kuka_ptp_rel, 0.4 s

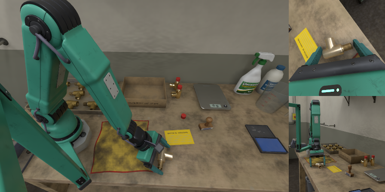R joints 56 26 140 -24 -170, 240 -352 22, 36 -52 -78, -89 -44 -11, 99. Camera 35 -460 590, 48 53 -70, 74 -68 0

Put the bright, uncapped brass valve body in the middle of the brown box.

PTP_REL {A1 -0.12, A2 -0.20, A3 -0.37, A4 1.05, A5 0.00}
GRIP(58.7)
